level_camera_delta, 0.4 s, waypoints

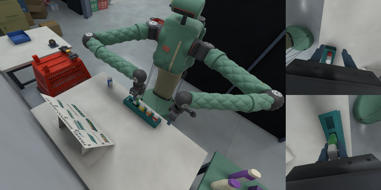R 49 762 603, 0 100 0, 66 0 75, 26. L 272 719 417, 0 100 0, -64 0 -77, 58. Base. Camera 891, 10 76 64, 99 -12 0

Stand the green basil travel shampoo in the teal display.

R500525500500501500494 L500500500 B500500500
